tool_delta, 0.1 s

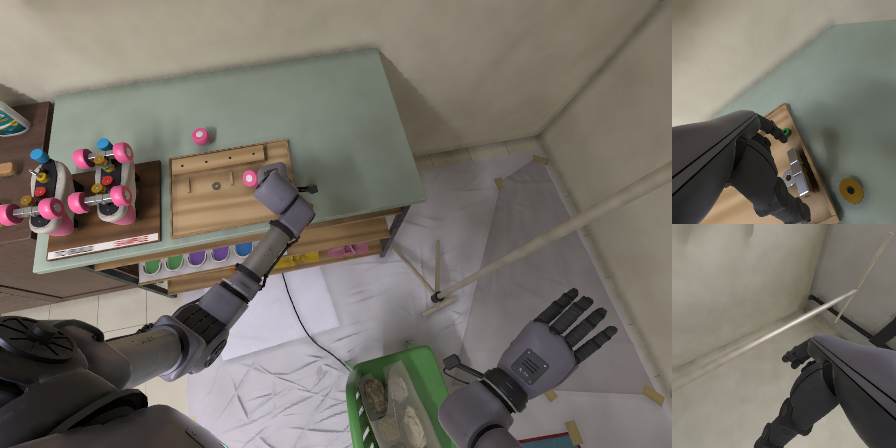R 369 570 44, 82 44 37, 18 -80 57, 96, tips 15 -12 123, 26 105 124, 5 106 125, -16 106 122, -40 102 103. L -141 818 418, 1 100 0, 27 0 -96, 57, tips 15 3 124, 25 -95 126, 5 -43 74, -11 -40 66, -27 -38 60. Base. Head 33 69. Camera 869, 0 93 36, 100 0 0

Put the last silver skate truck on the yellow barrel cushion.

R500500500t500500500m500500500r500500500 L499499517500499500501t500500500i500500500m500500500r500500500l500500500 B500500500 E499500
